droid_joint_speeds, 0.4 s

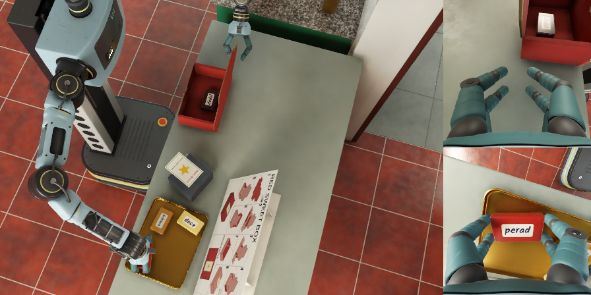R joints 74 88 -108 76 99 -56 -116, 344 -601 25, 0 0 -100, -20 98 0, 81, tips 19 -48 131, 19 49 131, -19 49 131, -19 -48 131. L joints 34 54 -50 80 111 -63 6, 487 216 55, 8 -73 -68, -99 -11 0, 30, tips 18 23 131, 19 -23 131, -19 -23 131, -19 23 131. Torso joints 756. Base. Camera 657 -760 1685, -8 34 -94, 97 23 0

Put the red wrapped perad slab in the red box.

[0.19, 0.27, 0.26, 0.29, -0.20, -0.42, 0.11, 0.41, 0.000, 0.000, 0.000, 0.000, 0.000, 0.000, 0.000, 0.000, 0.000, 0.000, 0.000, 0.000, 0.00, 0.00, 0.00, 0.00, 0.00, 0.00, 0.00, 0.73, 0.000, 0.000, 0.000, 0.000, 0.000, 0.000, 0.000, 0.000, 0.000, 0.000, 0.000, 0.000, 0.000, 0.000, 0.000, 0.000]
